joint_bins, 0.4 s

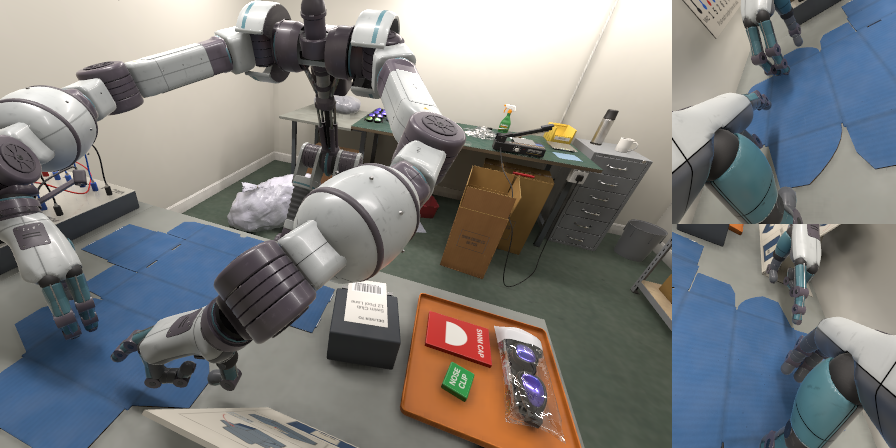R joints 96 29 -79 64 98 -53 -40, 892 -83 54, 1 1 -100, 41 91 1, 80, tips 21 8 153, 30 108 155, 6 108 154. L joints 94 29 -75 50 107 -62 -63, 914 181 35, 1 -2 -100, -31 95 -2, 67, tips 24 -26 133, 37 -172 124, 9 -54 93. Torso joints 472. Base. Camera 1109 436 491, -82 -25 -51, -34 94 9

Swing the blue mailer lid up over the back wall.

122 126 130 123 127 131 122 171 128 128 128 128 128 128 128 128 128 124 124 129 124 126 131 125 148 128 128 128 128 124 125 128 128 128 128 128 128 128
